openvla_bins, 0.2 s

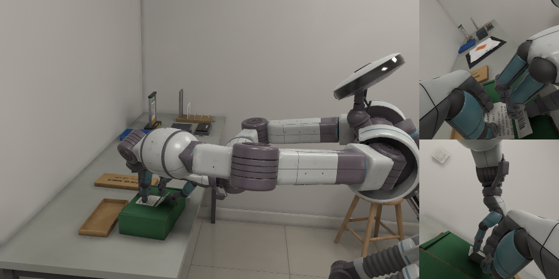R -154 189 1490, -70 62 37, -68 -73 -6, 11, tips 22 40 153, 30 71 154, 6 72 155. L -230 194 1516, -2 95 32, 9 32 -94, 29, tips 21 -33 153, 29 -83 155, 6 -83 154. Base. Camera 764, 3 -95 -32

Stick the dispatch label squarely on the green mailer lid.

131 127 127 128 128 128 58 128 121 128 128 133 129 128 134 128 128 128 128 128 128 128 67 128 128 128 128 128 128 128 128 128 128 128 128
